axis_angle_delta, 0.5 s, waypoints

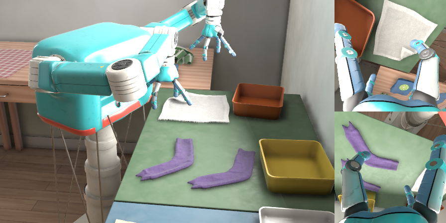R 301 5 987, 0 0 -100, 4 100 0, 108, tips 0 -61 123, 96 0 109, 0 61 124, -96 0 109. L 265 403 1039, 0 0 -100, 4 -100 0, 108, tips 0 61 123, 96 0 109, 0 -61 123, -96 0 109. Base. Camera 1023 -1098 1545, -50 76 -42, 84 54 0

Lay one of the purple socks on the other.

right position: 5.9 -3.7 -2.9; rotation: 0.00 0.02 -1.00 10.4; gripper: 7.8; thumb: 0.0 1.2 0.0; index: 0.0 0.0 0.0; middle: 0.0 -2.0 0.0; ring: 0.0 0.0 0.0
left position: 4.1 0.7 -8.9; rotation: 0.02 0.00 1.00 9.8; gripper: 7.8; thumb: 0.0 -1.2 0.0; index: 0.0 0.0 0.0; middle: 0.0 2.1 0.0; ring: 0.0 0.0 0.0
base: 0.0 0.0 0.0
